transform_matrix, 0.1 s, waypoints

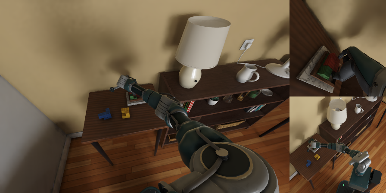R 698 -344 71, -16 -36 -92, 92 -39 -1, 33, tips 15 14 124, 15 79 125, 6 46 63, -10 43 56, -22 42 51. Base. Head -34 47. Camera 120 -49 701, 56 -38 -73, -56 -83 0
matrix: 0.351 0.923 -0.159 0.698 0.849 -0.385 -0.361 -0.344 -0.395 -0.008 -0.919 0.071; gripper: 0.033; thumb: 0.015 0.014 0.124; index: 0.015 0.079 0.125; middle: 0.006 0.046 0.063; ring: -0.010 0.043 0.056; little: -0.022 0.042 0.051
base: 0.000 0.000 0.000
head: -0.600 0.819

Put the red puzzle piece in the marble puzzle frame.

matrix: 0.352 0.923 -0.159 0.698 0.849 -0.386 -0.361 -0.345 -0.394 -0.008 -0.919 0.072; gripper: 0.036; thumb: 0.015 0.011 0.124; index: 0.015 0.081 0.125; middle: 0.006 0.045 0.063; little: -0.021 0.041 0.052
base: 0.000 0.001 0.001
head: -0.596 0.819
